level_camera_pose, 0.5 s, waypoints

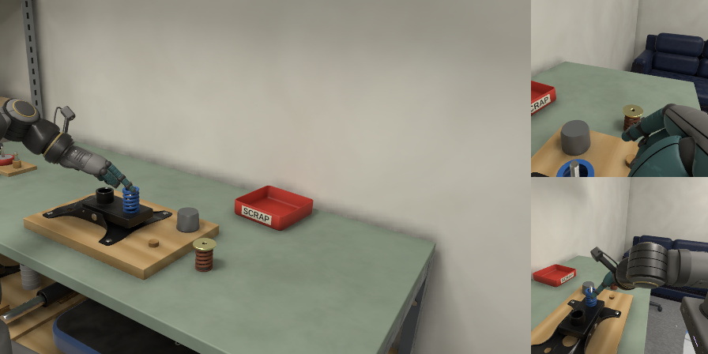R -287 359 902, 37 76 54, 83 -1 -56, 61, tips 12 -11 103, 13 88 104, 5 37 64. Base. Camera 493, 2 34 94, 100 -7 0
R428590475537576554583499444061t500500500i500500500m500500500 B500500500

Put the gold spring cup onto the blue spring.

R434590473529580552590496456043t500514494i500487493m500500498
